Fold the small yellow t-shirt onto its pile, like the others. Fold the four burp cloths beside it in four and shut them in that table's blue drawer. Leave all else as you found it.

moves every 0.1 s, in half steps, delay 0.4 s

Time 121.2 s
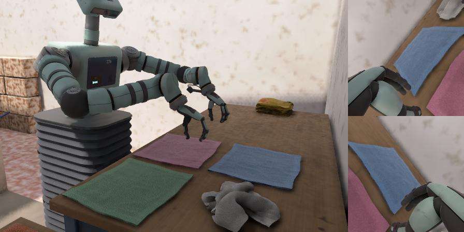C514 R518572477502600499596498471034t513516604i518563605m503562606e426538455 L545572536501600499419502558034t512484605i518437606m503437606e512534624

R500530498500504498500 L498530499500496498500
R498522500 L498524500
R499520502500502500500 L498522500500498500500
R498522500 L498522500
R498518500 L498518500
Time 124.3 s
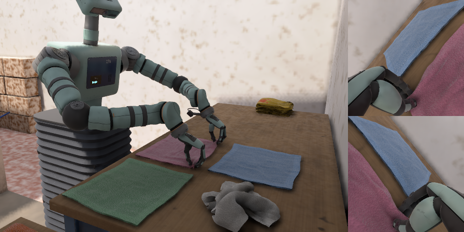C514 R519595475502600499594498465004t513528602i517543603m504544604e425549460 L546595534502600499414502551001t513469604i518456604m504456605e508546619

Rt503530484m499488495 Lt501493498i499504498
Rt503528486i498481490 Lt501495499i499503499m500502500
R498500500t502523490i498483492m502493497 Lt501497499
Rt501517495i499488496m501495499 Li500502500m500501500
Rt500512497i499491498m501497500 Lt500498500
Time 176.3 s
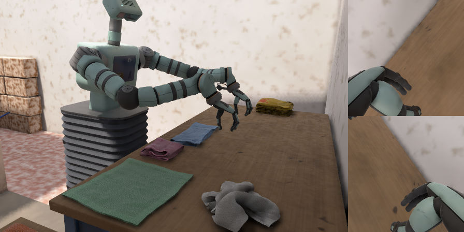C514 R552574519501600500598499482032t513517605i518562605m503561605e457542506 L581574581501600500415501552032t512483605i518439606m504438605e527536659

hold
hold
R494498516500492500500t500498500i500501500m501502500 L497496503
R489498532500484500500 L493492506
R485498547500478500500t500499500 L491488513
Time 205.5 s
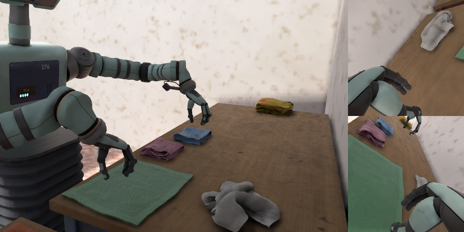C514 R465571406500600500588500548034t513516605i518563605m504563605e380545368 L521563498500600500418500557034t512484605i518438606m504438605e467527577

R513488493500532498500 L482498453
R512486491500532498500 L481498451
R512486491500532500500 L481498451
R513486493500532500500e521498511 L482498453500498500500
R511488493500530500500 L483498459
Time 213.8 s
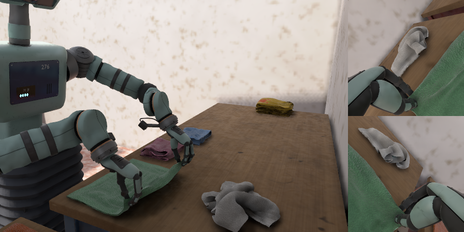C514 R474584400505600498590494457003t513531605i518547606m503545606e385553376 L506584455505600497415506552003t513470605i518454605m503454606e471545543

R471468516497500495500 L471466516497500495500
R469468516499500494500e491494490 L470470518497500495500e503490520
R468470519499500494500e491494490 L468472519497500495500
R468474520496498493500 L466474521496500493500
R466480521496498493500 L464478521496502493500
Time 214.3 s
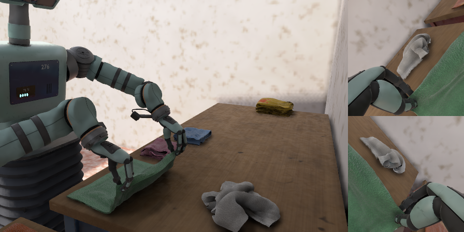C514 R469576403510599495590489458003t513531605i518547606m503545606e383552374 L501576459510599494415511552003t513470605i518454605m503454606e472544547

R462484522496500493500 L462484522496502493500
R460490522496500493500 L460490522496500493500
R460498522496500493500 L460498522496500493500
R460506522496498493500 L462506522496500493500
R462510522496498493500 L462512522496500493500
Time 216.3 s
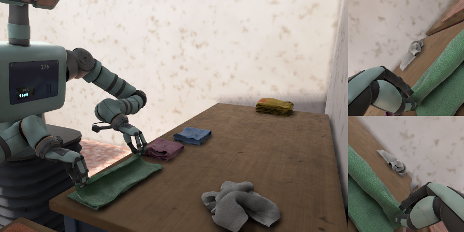C514 R438586422534593486585463463003t513531605i518547606m503545606e361565376 L469586477531593481422537550003t513470605i518454605m503454606e456557570

hold
hold
hold
R497500503498500499500 L497500503498500499500
R495504503 L496504507
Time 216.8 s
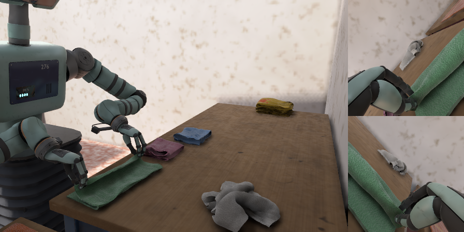C514 R437587422534593486585463463003t513531605i518547606m503545606e360565376 L469587478532593480422537550003t513470605i518454605m503454606e456557570

R493506506499500496500 L494506510499502496500
R494508508499500494500 L490508511499502496500
R494510510 L491510513497502497500
R492510510499500496500 L493510512497502497500
R494506508 L494506508
R495504505500500498500 L495504505500500498500
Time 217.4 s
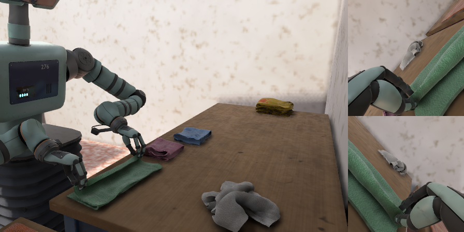C514 R437588423536592485584461463003t513531605i518547606m503545606e360566376 L469588479533592479423539550003t513470605i518454605m503454606e455557572

hold
hold
hold
Rt500501500i499498500m500499500 Li500502500
Rt500497500i500503500m500504500 Lt500502500i500497501m500496500
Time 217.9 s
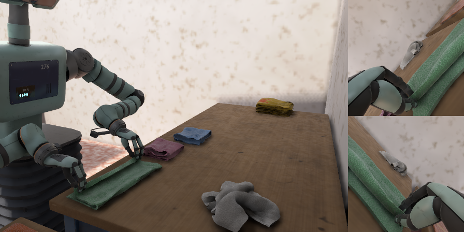C514 R436591425538591484583458463003t513530605i518547606m503545606e358568378 L467591481535591477424542550003t513470605i518454605m503454606e453557575

Rt500491500i500510500m500512500 Lt500509500i500489500m500489500
Rt500488499i500514499m500514499 Lt500512500i500485500m500486500
Rt500489500i500513500m500513500 Li500487499m500487499
Lt500507500m500492500
hold
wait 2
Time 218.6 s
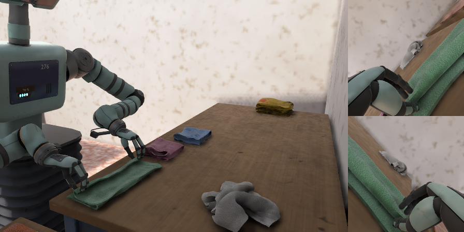C514 R436591425539591484583458463022t513522604i518556605m503556605e358568378 L467591481535591477424542550022t513478605i518443606m503444606e453557575

hold
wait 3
R496496501501500504500 L494494501501500504500
R493494504502500510500 L491494504504500509500
R487494507506500515500e505504503 L489496507510500514500
R484498508509500518500 L485498508512500515500
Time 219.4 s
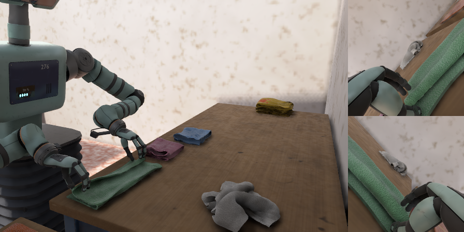C514 R436591425539591484583458463032t513517605i518562606m503561605e358568378 L467591481535591477424542550032t513483605i518439605m503438606e453557575

R484500508509500520500 L484498508513500517500
R482498511509500520500 L482498509511500520500e513492493
R480498511509500520500 L478496510511500520500e513492493
R478496512507500521500 L478496512513500519500e510494491
R478492512507500521500 L478494512513500519500
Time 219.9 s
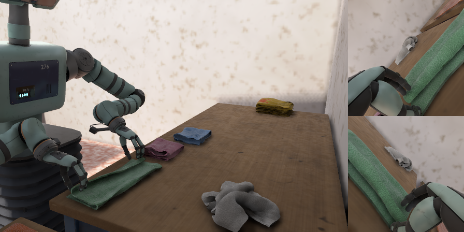C514 R433591426527596489588471462032t513517605i518562606m503561605e359569379 L464591483525596484420529553032t513483605i518439605m503438606e454557575

R480490511509500518500e505514519 L480490509512500515500
R489490507505498511500e507508511 L487490507509500510500
R499488502501498506500e507508511 L497488505503502505500e502498500
R500486502501498504500e503514520 L502486501501504504500e477526506
R503484503500498502500e499518527 L505484505501504504500e450554506
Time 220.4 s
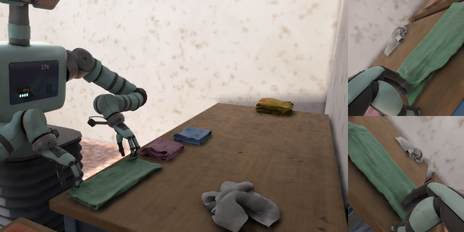C514 R427591430507600497591492460032t513517605i518562606m503561605e358574385 L458591486507600496417508555032t513483605i518439605m503438606e456555573

R505482503500496502500e500520533 L506480509502506501500e436566502
R506480500500494502500e504520532 L511480512502508500500e441558496
R510478498500492502500e513510517 L515478511500508500500e472524503
R516476496500492502500 L519476510500508500500e504490509
R521472495500490500500 L525474508502510500500e520472514
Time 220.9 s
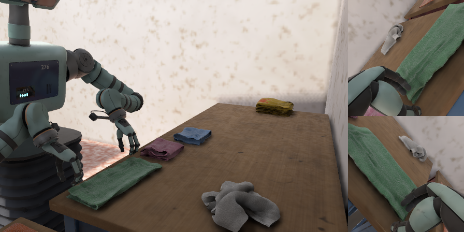C514 R427588431502600499593498462032t513517605i518562606m503561605e359577390 L458587487501600499418501558032t513483605i518439605m503438606e452560573

R524470496500490500500 L529472507502512500500e522468515
R523472494500490500500 L531472507500512500500e520470514
R523476492500492500500 L528474505500510500500e517476510
R521480493500494500500 L523478502500508500500
R516484496500494498500 L517484502500506500500
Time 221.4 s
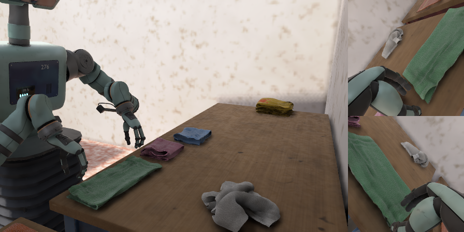C514 R430582430500600500595500469032t513517605i518562606m503561605e364579394 L463582490500600500423500564032t513483605i518439605m503438606e447564575

R506490499 L508490500500504500500
hold
R498496500
R498496500
R498496499 L497498497500502500500t500502499i500498500m500498499
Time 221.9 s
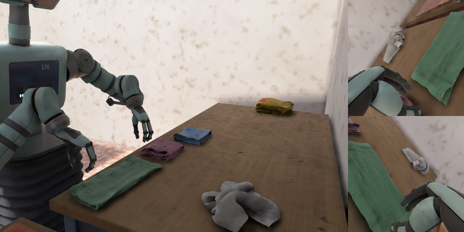C514 R437577429500600500597500477032t513517605i518562606m503561605e371576392 L471577491500600500429500571032t513483605i518439605m503438606e451558577

R499494494 L491498482500510500500t500503499i500496500m500497499
R497492486500502500500 L482498463500518500500t500503500m500497500
R497488478 L476496444500526500500i500498500
R497486472 L471496433500532500500
R498484469500502500500 L470498431500534500500
R500484467 L473498433498534500500
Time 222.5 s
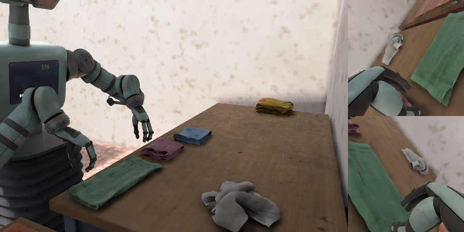C514 R437576428500600500597500477032t513517605i518562606m503561605e371576391 L471576490500600500431500573034t513484605i518438605m503437605e452558576

R499484465 L473496435498532500500e511514439
R499486463500502500500 L472496437498532500500e509512438
R500486461 L472498439500532500500e510506442
R502486460e491494488 L475498440500530498500
R504486458498502500500e491494488 L475498442498530500500
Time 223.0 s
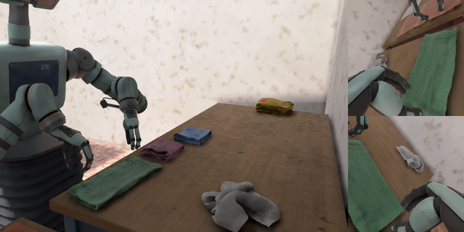C514 R437573420500600500597500475032t513517605i518562606m503561605e369573386 L463577472500600501457499590039t513486605i518435605m503435605e458560561

R503486456 L476498446498530500500
R503486456 L478498448498528500500
R503486456 L478498448500528500500
R503486454 L477498450500528500500
R504486451 L480500454498526500500
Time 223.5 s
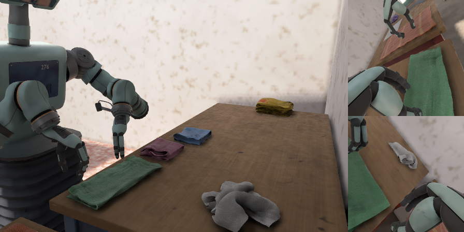C514 R438570409500600500597500474032t513517605i518562606m503561605e366570382 L456577454500600501486499599039t513486605i518435605m503435605e461562544

R506486451e495496495 L480504455498526500500
R506486449e497498497 L481506457498526500500
R507486447 L481514459498524500500
R508486442 L484520461498524499500
R511486437 L484524463498522499500
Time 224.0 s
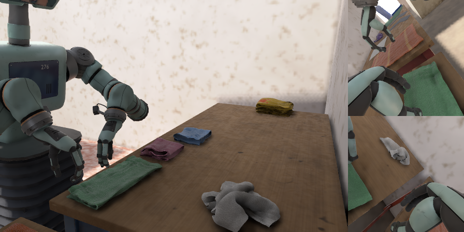C514 R439567395500600501596500474032t513517605i518562606m503561605e362566377 L451577440500600501513499599039t513486605i518435605m503435605e462560530

R511486437 L485526465498522500500e478510462
R510486442 L486524470498520500500e481506468
R508488450 L488522476498516500500e494494477
R507490463 L492516484500512500500e502488483
R506492474 L494514491500508500500e501492487
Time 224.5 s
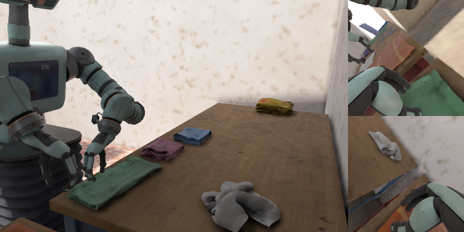C514 R442564379500600501596500474032t513517605i518562606m503561605e361564375 L446583428500600500536500593039t513486605i518435605m503435605e459560518

R501494487 L497518497
L500522502
L499520502
L499514502
L499508502
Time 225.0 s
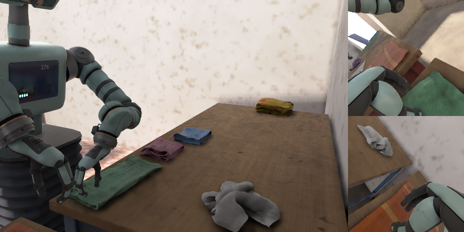C514 R444562365500600501596500474032t513517605i518562606m503561605e363561373 L443589421499600500549500587039t513486605i518435605m503435605e457559512

L499506502m501500500
hold
L499506504
hold
hold
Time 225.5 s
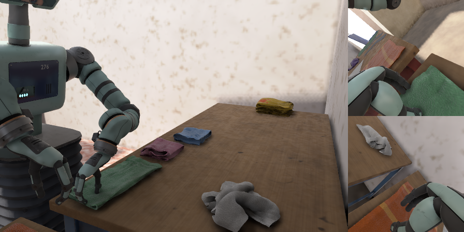C514 R444561365500600500596500474032t513517605i518562606m503561605e363561373 L443594421499600500549501587039t513487605i518435605m503435605e455561512

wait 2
R501496504
Lt501500500
hold
Lm500499501
Li500499501
hold
Lt500494500i500506500m500506500
Lt500488500i500511500m500511500
Li500514499m500512500
Lt500488500i500513500m500512500
Lt501502500i500507500m500505500
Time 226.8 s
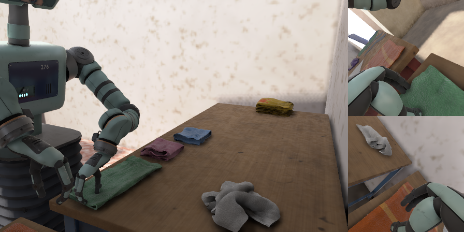C514 R444561365500600500596500474032t513517605i518562606m503561605e363561373 L443594421500600500549501587039t512486604i518435606m504435605e455561512

Li500505500m500505500
Lt502490498i500507498m500503499
Lt503474491i499516493m500507497
Lt505461482i498523487m500511494
Lt506462480i498522487m500511495
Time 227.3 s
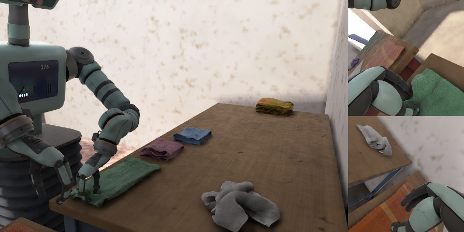C514 R444561365500600500596500474032t513517605i518562606m503561605e363561373 L443594421500600500549501587018t512479605i518449606m504448605e455561512

Lt505466481m501510495
Lt505466481m501509496
Li498521488
Lt504468483i498521489
Lt504470485i498519490m501508497
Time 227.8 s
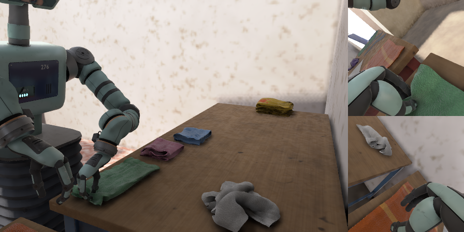C514 R444561365500600500596500474032t513517605i518562606m503561605e363561373 L443594421500600500549500587004t513472603i518457603m503453603e455561512

Lt503474488i498517492m501507498
Lt502477490i499515493m501506498
L499504502t502480493i499513495m500505499
Lt501484495i499510496m500504499
Lt501487496i501508497m500502499
Lt501489497i502506498m500502500
Lt500492498i500505499m500501500
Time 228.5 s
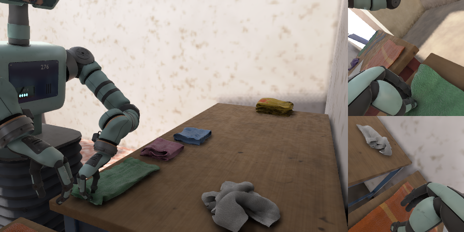C514 R444561365500600500596500474032t513517605i518562606m503561605e363561373 L443594421500600499549501587003t513471603i518457604m504455604e455561512

Lt500493498i500503499
Lt500494499m500500501
Lt500495499i500502499
Li500502500m500499501
Lt500497500i500501500
L499502504
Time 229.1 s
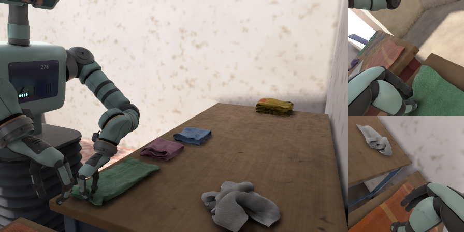C514 R444561365500600500596500474032t513517605i518562606m503561605e363561373 L443594421500600499549501587004t513473604i518457605m504455604e455561512

L501496504
L501490504i500502499
L500482506
L500476508498500500500m500501500
L502474510
L502474510
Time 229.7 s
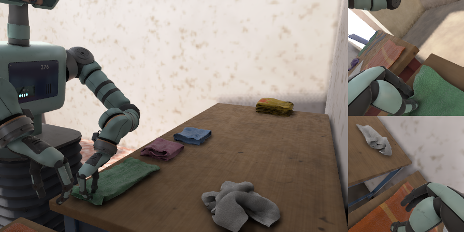C514 R444561365500600500596500474032t513517605i518562606m503561605e363561373 L443594421500600500549501587005t513473605i518456606m504455605e455561512

L503474512498500500500
L505476511496500501500
L505480511
L503484512499500502500
L502488510499500502500
